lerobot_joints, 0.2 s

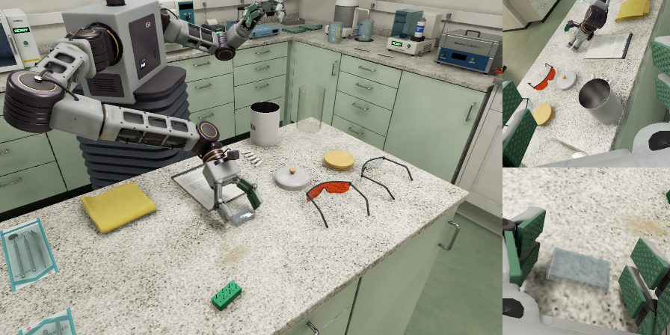R joints 88 81 -116 117 -165 73 107, 563 -534 39, 59 -60 -54, -71 -71 1, 82. L joints 53 38 -19 103 -64 89 -49, 521 115 393, -9 -91 -40, -97 18 -18, 112. Torso joints 328. Camera 696 -1199 608, -14 83 -54, 99 16 0
{"right_j1.pos": 88.3, "right_j2.pos": 81.2, "right_j3.pos": -115.6, "right_j4.pos": 117.4, "right_j5.pos": -164.7, "right_j6.pos": 72.8, "right_j7.pos": 107.5, "right_grip.pos": 73, "left_j1.pos": 53.4, "left_j2.pos": 38.0, "left_j3.pos": -19.1, "left_j4.pos": 102.9, "left_j5.pos": -63.9, "left_j6.pos": 89.2, "left_j7.pos": -48.8, "left_grip.pos": 100, "t1.pos": 328.2}

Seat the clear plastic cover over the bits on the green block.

{"right_j1.pos": 93.6, "right_j2.pos": 80.1, "right_j3.pos": -122.3, "right_j4.pos": 116.6, "right_j5.pos": -164.7, "right_j6.pos": 72.0, "right_j7.pos": 109.4, "right_grip.pos": 70, "left_j1.pos": 53.3, "left_j2.pos": 38.0, "left_j3.pos": -19.1, "left_j4.pos": 102.9, "left_j5.pos": -63.9, "left_j6.pos": 89.2, "left_j7.pos": -48.8, "left_grip.pos": 100, "t1.pos": 329.1}
